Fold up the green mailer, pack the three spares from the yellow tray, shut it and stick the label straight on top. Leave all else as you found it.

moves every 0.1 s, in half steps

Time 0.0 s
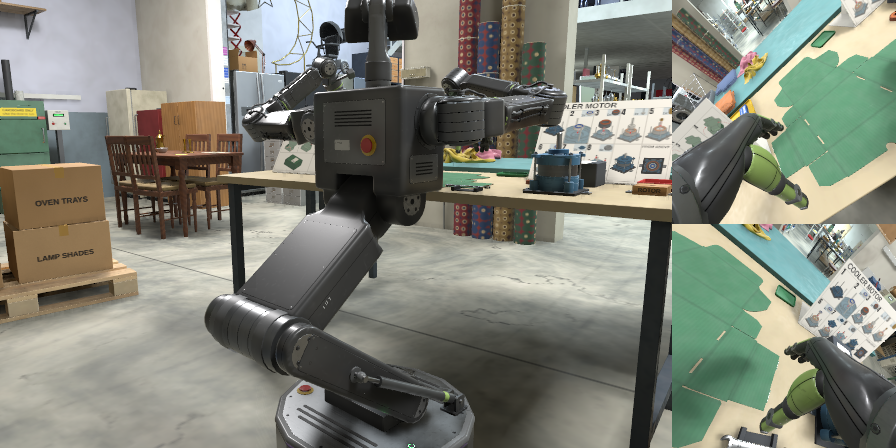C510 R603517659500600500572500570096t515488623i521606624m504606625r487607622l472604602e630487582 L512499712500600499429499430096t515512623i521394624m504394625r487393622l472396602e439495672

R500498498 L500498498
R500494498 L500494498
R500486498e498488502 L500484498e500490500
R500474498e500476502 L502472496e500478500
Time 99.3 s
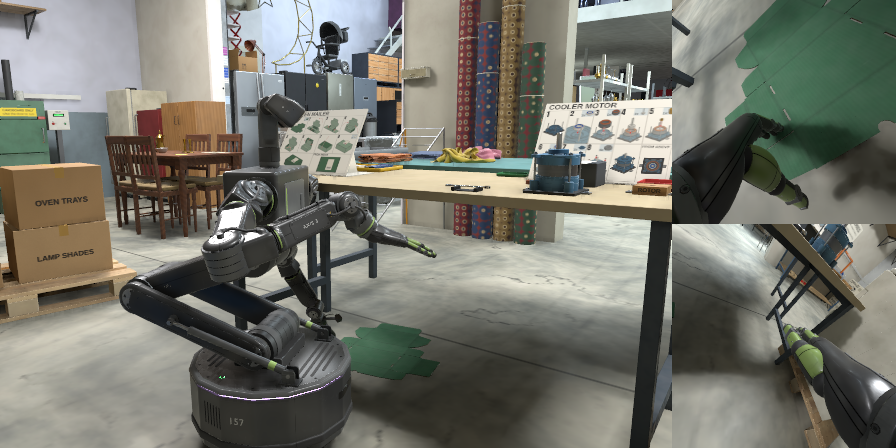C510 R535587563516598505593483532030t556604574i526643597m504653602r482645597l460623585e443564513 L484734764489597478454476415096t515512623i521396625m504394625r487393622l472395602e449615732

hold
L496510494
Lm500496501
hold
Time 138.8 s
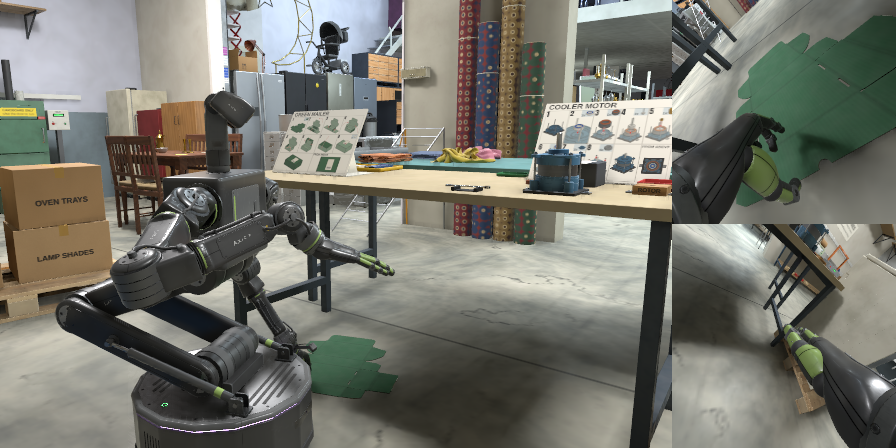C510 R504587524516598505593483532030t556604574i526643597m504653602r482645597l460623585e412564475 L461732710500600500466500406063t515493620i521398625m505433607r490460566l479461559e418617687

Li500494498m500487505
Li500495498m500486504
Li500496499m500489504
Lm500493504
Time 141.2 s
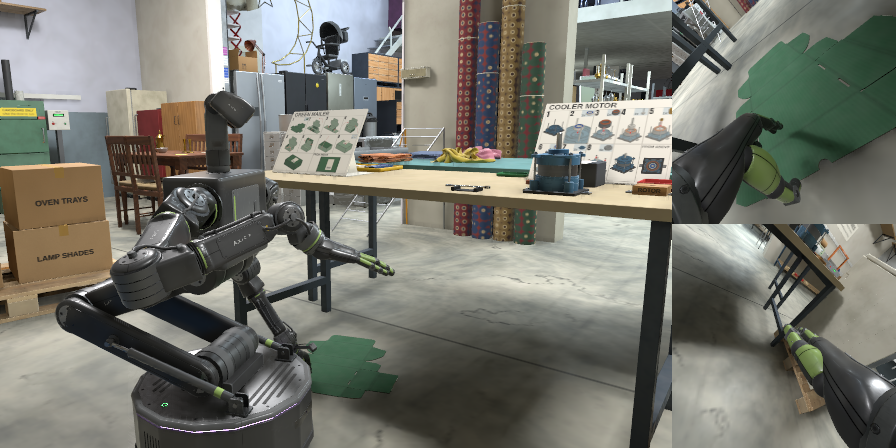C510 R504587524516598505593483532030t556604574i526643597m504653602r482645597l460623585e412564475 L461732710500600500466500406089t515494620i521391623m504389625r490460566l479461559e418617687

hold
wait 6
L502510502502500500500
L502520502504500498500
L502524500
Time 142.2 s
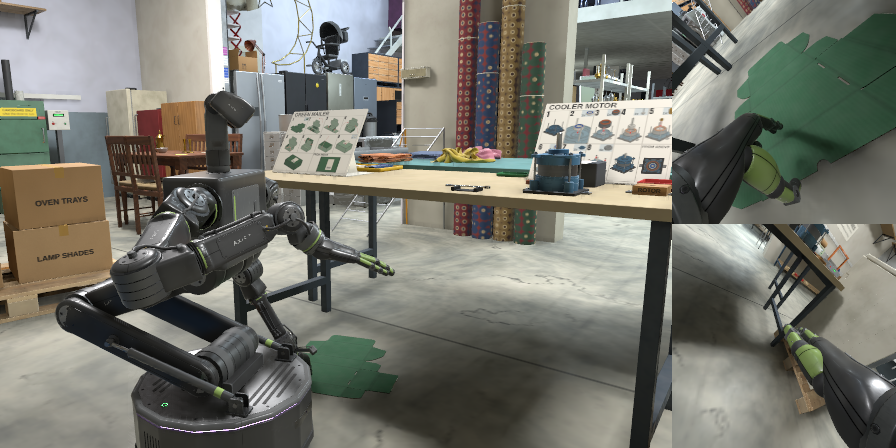C510 R504587524516598505593483532030t556604574i526643597m504653602r482645597l460623585e412564475 L462735710501600501466501406089t515494620i521391623m504389625r490460566l479461559e421619685

L502522502502500500500
L502516502
L500512500
L498512498
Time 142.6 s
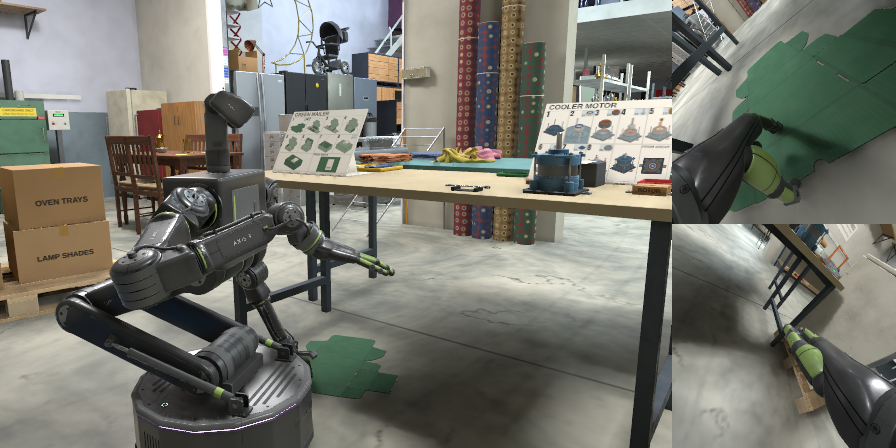C510 R504587524516598506593483532030t556604574i526643597m504653602r482645597l460623585e412564475 L462738711501600503466503406088t515494620i521391623m504389624r490460566l479461559e426621682

L500512498
L500512500m501500502
Lm501502502
Lm501503503
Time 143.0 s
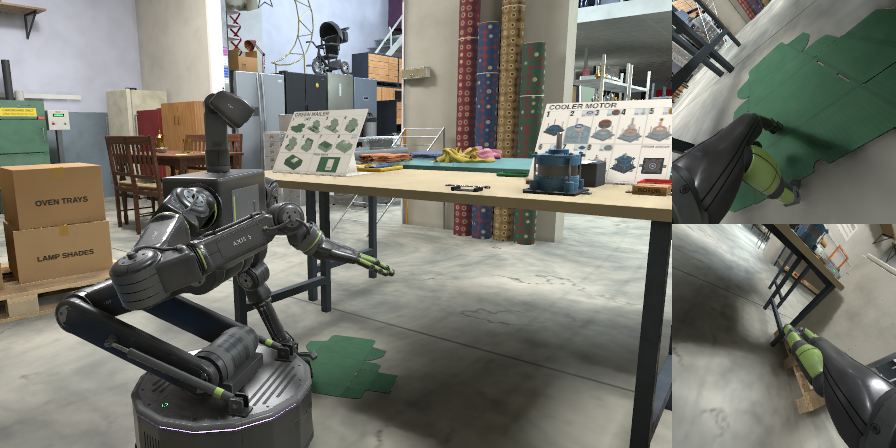C510 R504587524516598506593483532030t556604574i526643597m504653602r482645597l460623585e412564475 L462738711501600505466505406089t514495620i521391623m504390625r490460566l479461559e427622681

L498512498
Lt494497500m501503502
Lt485487499m501502502
Lm501501502
Lt489489499m503500501
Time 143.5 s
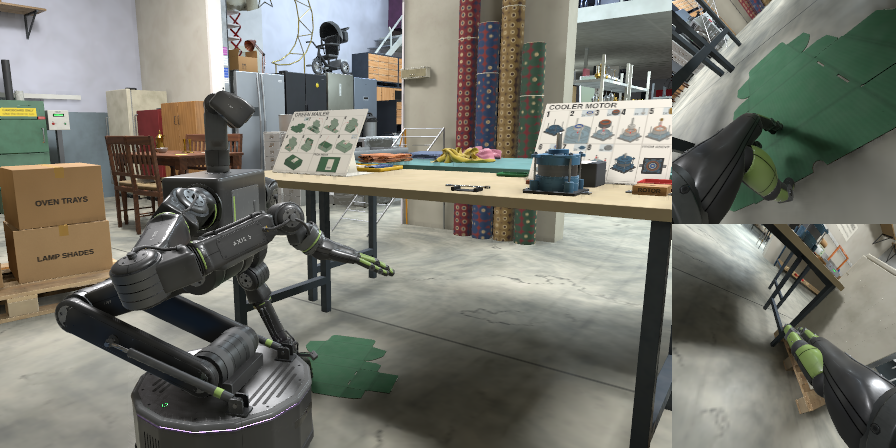C510 R504587524516598506593483532030t556604574i526643597m504653602r482645597l460623585e412564475 L463738710501600505467505406083t505489620i521391623m503389625r490460566l479461559e427622681

Lm504500501
Lm505500501
hold
hold
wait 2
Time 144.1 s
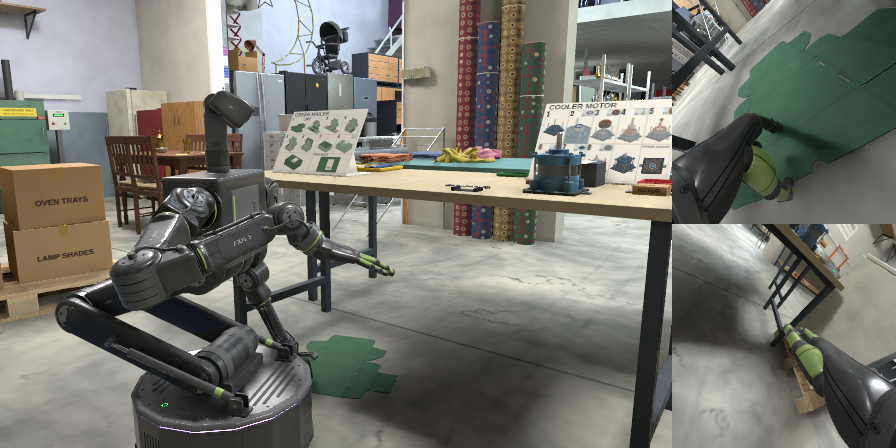C510 R504587524516598506593483532030t556604574i526643597m504653602r482645597l460623585e412564475 L462738710501600504468505405083t505488620i521391623m504388625r490460566l479461559e427622681

L496508504488504505500
L496504506481504508500
L503498508473504508500
L502496506467504509500t500497500
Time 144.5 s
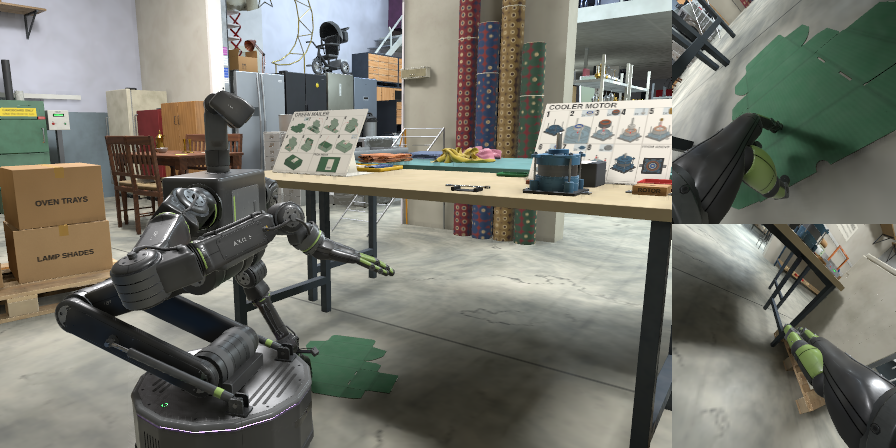C510 R504587524516598506593483532030t556604574i526643597m504653602r482645597l460623585e412564475 L462737711498600499467498405078t501483619i521391623m506389625r490460566l479461559e424620685

L504496506465504509500m501499501
L502496502465504511500
L500502498
L500508494484502503500m501498500
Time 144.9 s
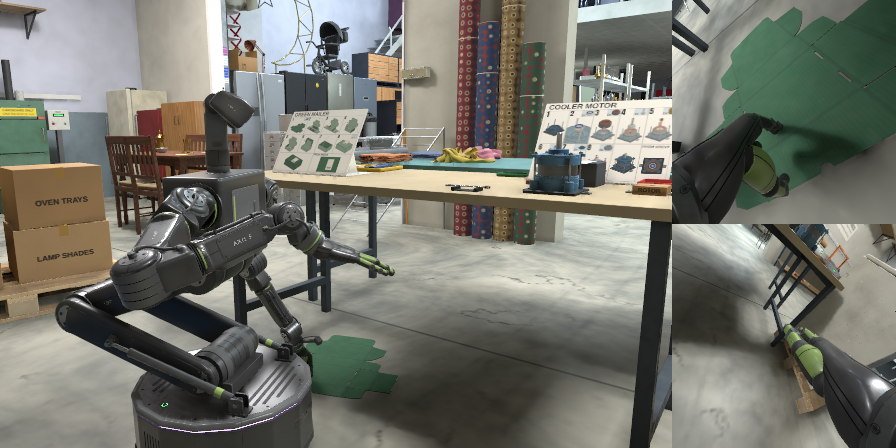C510 R504587524516598506593483532030t556604574i526643597m504653602r482645597l460623585e412564475 L462734713492598481467479408075t501481619i521391623m506392625r490460566l479461559e423615695

Lm501498500
hold
L497508492t504505501i494508502m500525500
L497494490t513512502i494515502m500560473
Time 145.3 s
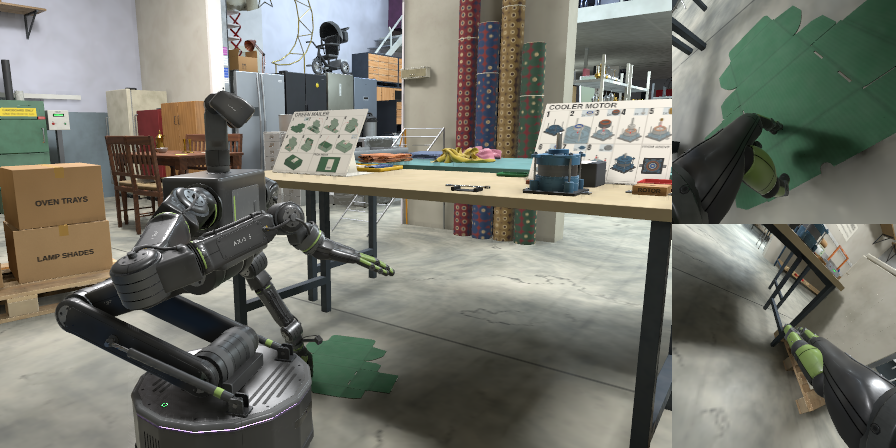C510 R504587524516598506593483532030t556604574i526643597m504653602r482645597l460623585e412564475 L463734713492598479467478408073t502482620i519394624m505394625r490460566l479461559e424615696

L495476488t513513502m501562449
L493448490i499510498
L493434483t503499500i499502501
L495454486t502484499i500515501r500499498l500500498
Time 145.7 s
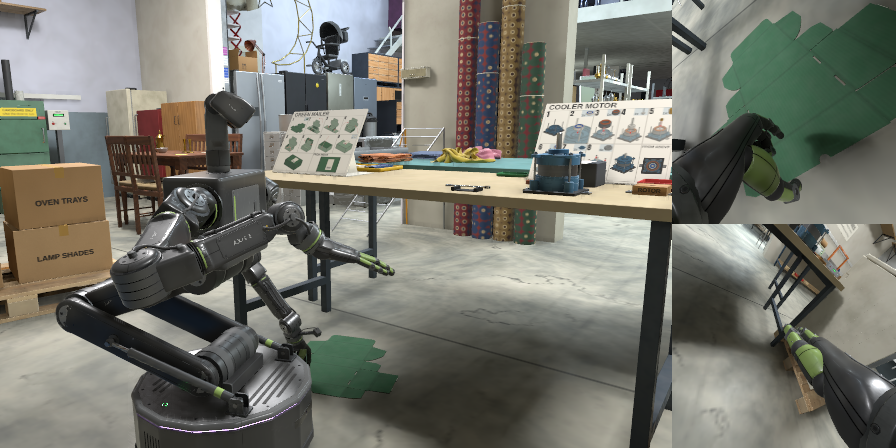C510 R504587524516598505593483532030t556604574i526643597m504653602r482645597l460623585e412564475 L462725710491597477467475409046t515493622i515409625m506456575r490460566l479461559e416609702

Lt501498501i500505500r500499500l500500501
Lt501492502i501515498m500501498r500500499l500500499
Lt501483500i502522496m500500497r500500497l500500498
L500498500i502520497m500500497r500500497l501500497 B499501500
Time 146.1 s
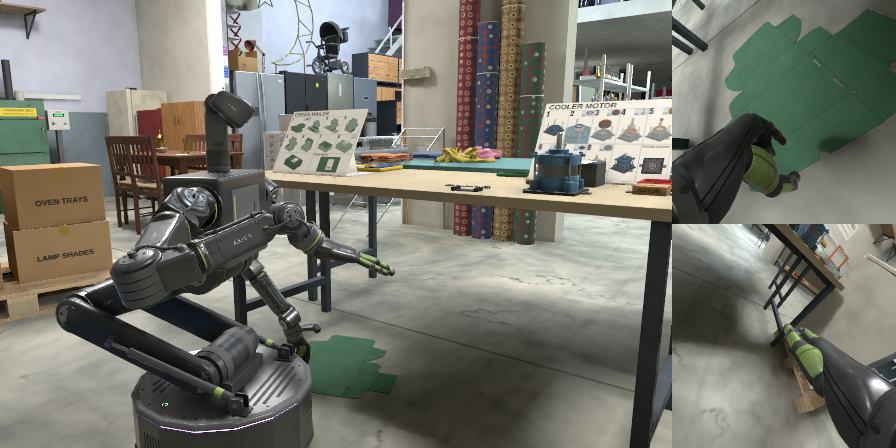C510 R504587524516598505593483532030t556604574i526643597m504653602r482645597l460623585e412564475 L461723709491597476467475409023t516480623i516428624m506456572r490460564l479461558e415607703

Lt501491499i501507499m500500497r500500497l501499497 B494506500
Lt500502500i499495501m500500497r500500497 B485515500
Lt500506501i499493501m500500497l500500498 B474526500
Lt499506501i499494501m500500497r500500497l500500498 B466535500
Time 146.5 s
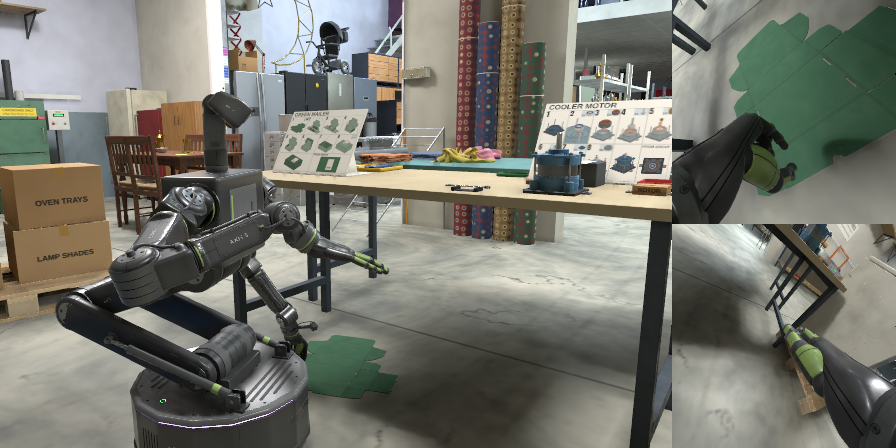C510 R502588529516599506593483532030t556604574i526643597m504653602r482645597l460623585e408564483 L458722714491597477467475409012t516472622i517433624m506456569r490459561l479460555e411607710

Lm500500497l500500498 B462540500
Lt500503500i500498500m500500497r500499497l500499498 B461541499
Li500499500m500500497l500499498 B463538499
Lm500499498 B469532500
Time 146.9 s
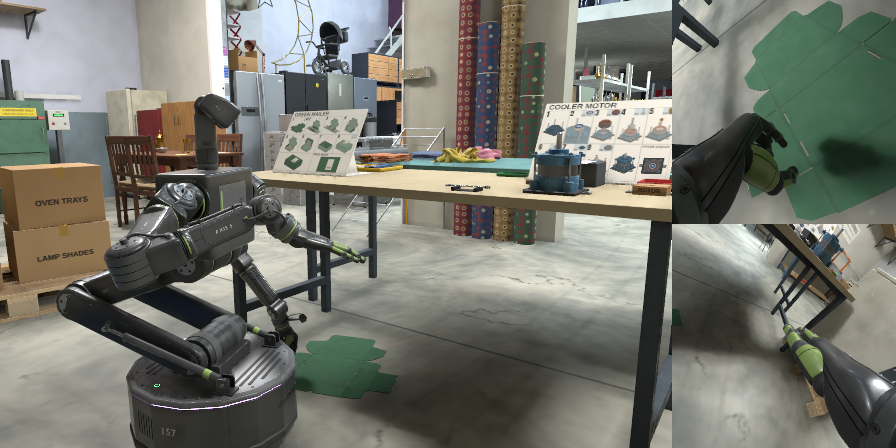C510 R489587553517598505593483532030t556604574i526643597m504653602r482645597l460623585e396564504 L446723738492597476467474409020t516477623i516429624m506456565r490459557l478459552e399607732

Li500499500m500499498r499499499l500499499 B477524500
Lt500501500 B488513500
Lr500498499
hold
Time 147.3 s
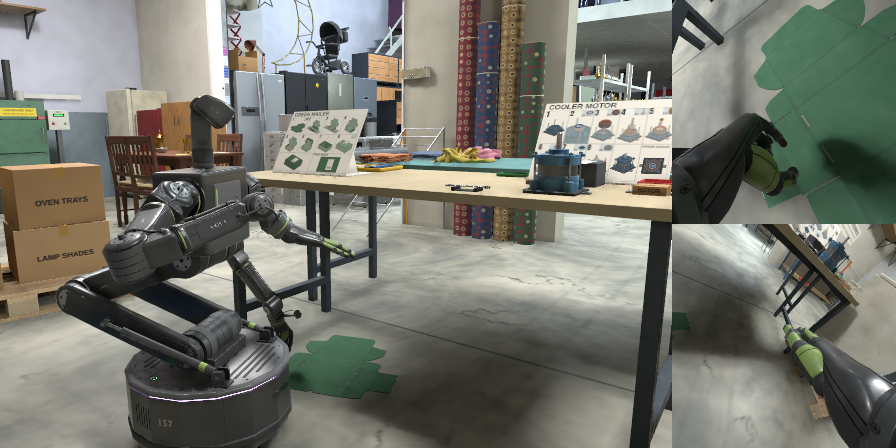C510 R485587561516598505593483532030t556604574i526643597m504653602r482645597l460623585e392564512 L442723746491597476467474409022t516478623i516428624m506455563r490458556l478458551e395607740

Li500499500
L500500500
Lt500501500
hold
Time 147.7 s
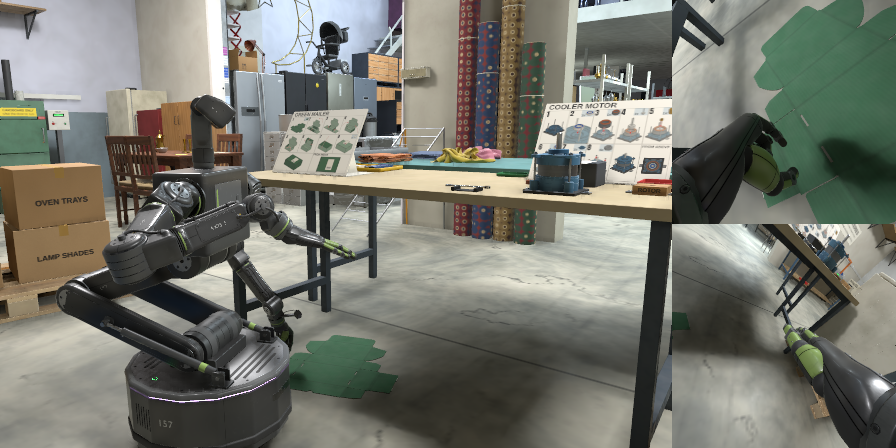C510 R485587561516598505593483532030t556604574i526643597m504653602r482645597l460623585e392564512 L442723746491597476467475409023t516479623i516427624m506455563r490457556l478458551e395607740

hold
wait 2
L496500498498502502500
L494502494498504504500e498502498
L491504493496506506500e498504494
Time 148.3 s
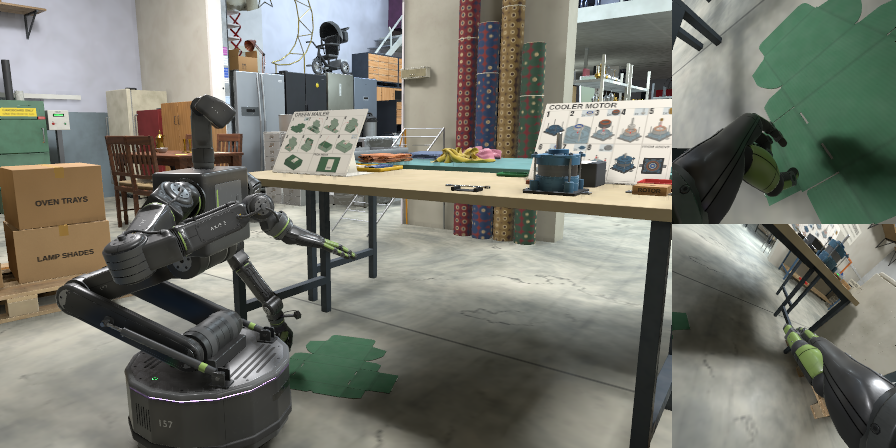C510 R485587561516598505593483532030t556604574i526643597m504653602r482645597l460623585e392564512 L441723745489596475466473410023t516479623i516427624m506455563r490457556l478458551e395607740

L489504491495508508500e498502494
L487506491495510508500e498502496
L485506487495512508500e498504494
L483506485493514511500e496504494
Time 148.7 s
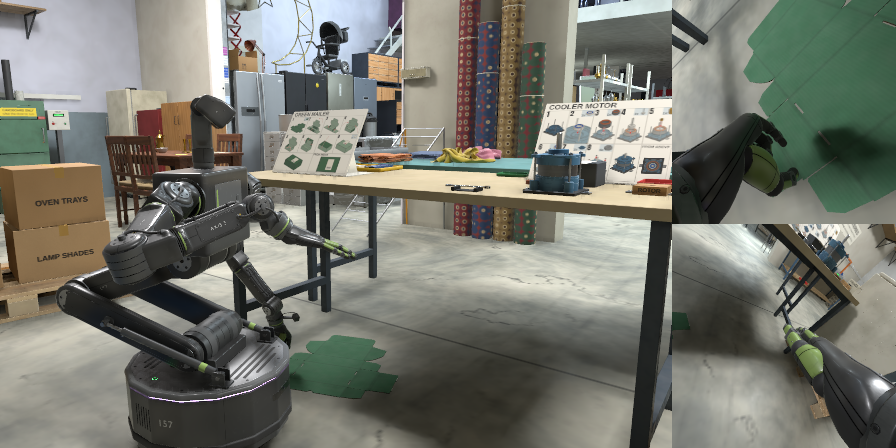C510 R485587561516598505593483532030t556604574i526643597m504653602r482645597l460623585e392564512 L437724742481594472460466415023t516479623i516427624m506455563r490457556l478458551e395608739

L481506483491516511500e496504494
L481508481489518511500e497504492
L480506479489518511500e497504490
L482506475487520509500e495504490
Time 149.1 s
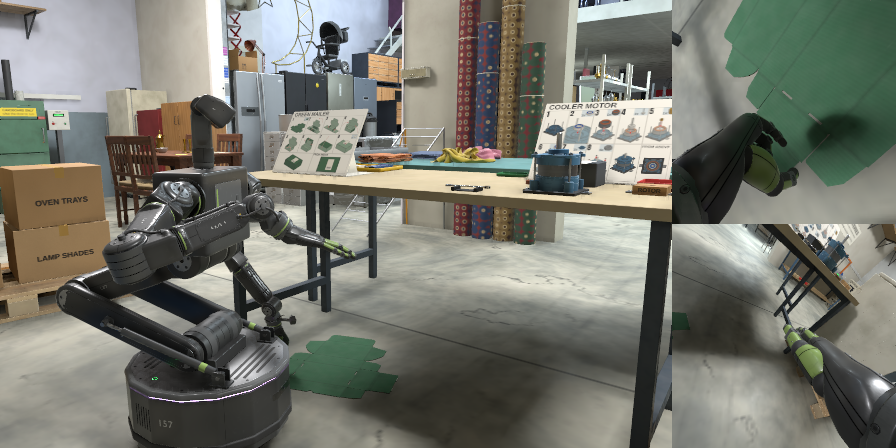C510 R485587561516598505593483532030t556604574i526643597m504653602r482645597l460623585e392564512 L433726738469589467453456424023t516479623i516427624m506455563r490457556l478458551e394609737

L482506475487522509500e495504490
L482504473485524507500e495504490
L484502471482526505500e493504490
L484502471482526503500e493504490
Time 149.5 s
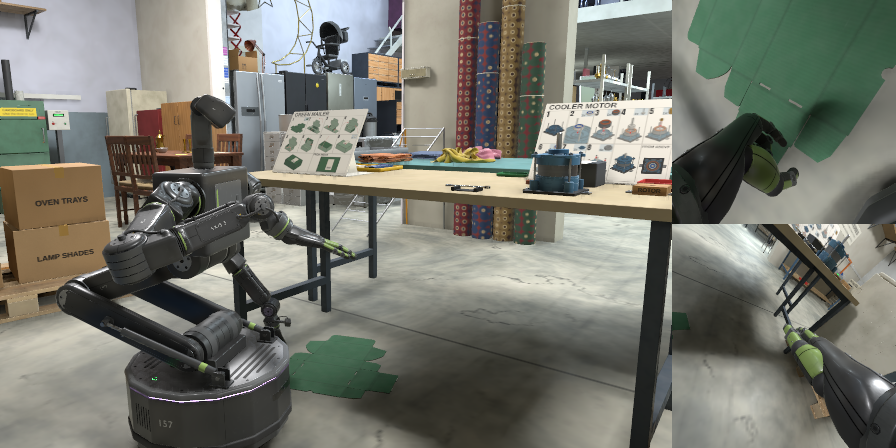C510 R485587561516598505593483532030t556604574i526643597m504653602r482645597l460623585e392564512 L428727731458583463442444440023t516479623i516427624m506455563r490457556l478458551e393610735

L486502471482528501500e493504488
L488502473482528499500e495504488
L492502471482528495500e495506488
L494500472483530491500e493504487
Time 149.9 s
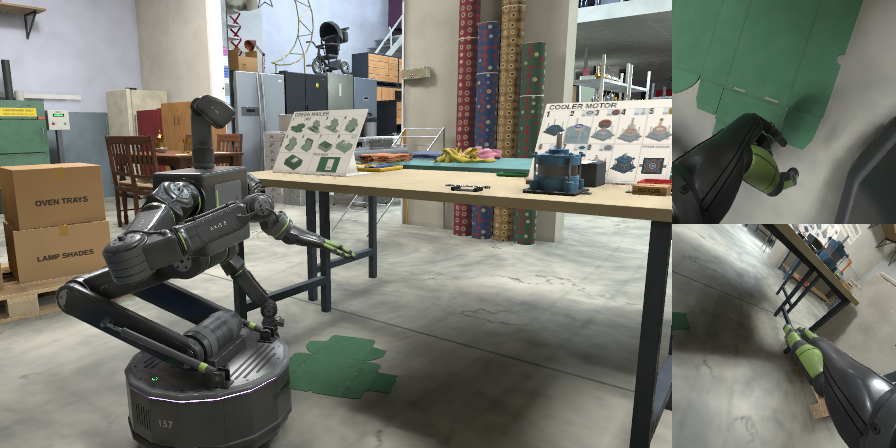C510 R485587561516598505593483532030t556604574i526643597m504653602r482645597l460623585e392564512 L426727725452579461431439462023t516479623i516427624m506455563r490457556l478458551e391611732

L496498474485530489500e493504487
L498498476485528487500e493504487
L502498478487528483500e493504487
L504498480488528481500e493504487
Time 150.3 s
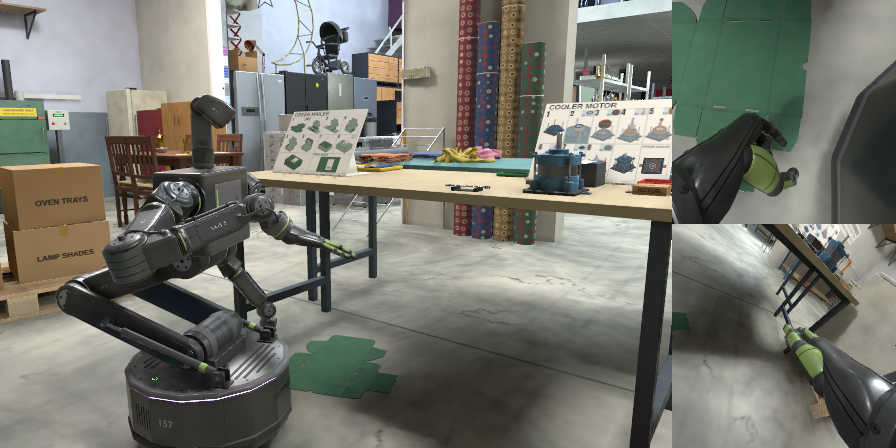C510 R485587561516598505593483532030t556604574i526643597m504653602r482645597l460623585e392564512 L426727720453580463418445484023t516479623i516427624m506455563r490457556l478458551e390612729

L505498482490528481500e493504487
L507500485492526479500e495504486
L509500487494524476500e495504486
L511498491498524476500e493504487
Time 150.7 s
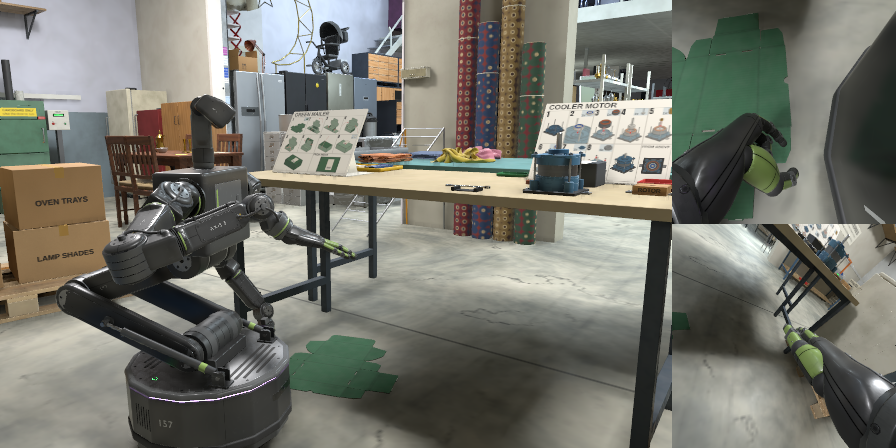C510 R485587561516598505593483532030t556604574i526643597m504653602r482645597l460623585e392564512 L428727717460586467409459504023t516479623i516427624m506455563r490457556l478458551e389613726

L512498495502522476500
L510500497502520476500
L510500499504518476500
L512500501506518477500e495502488
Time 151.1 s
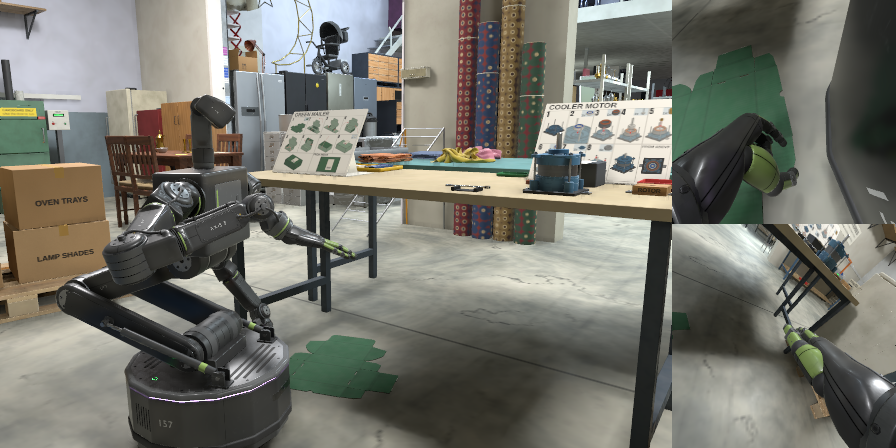C510 R485587561516598505593483532030t556604574i526643597m504653602r482645597l460623585e392564512 L431727716472593474404476516023t516479623i516427624m506455563r490457556l478458551e387614723

L510500505508516479500e497502492
L511500507510514479500e495502490
L511500507510512479500e495502488
L509500509511510481500e495502488
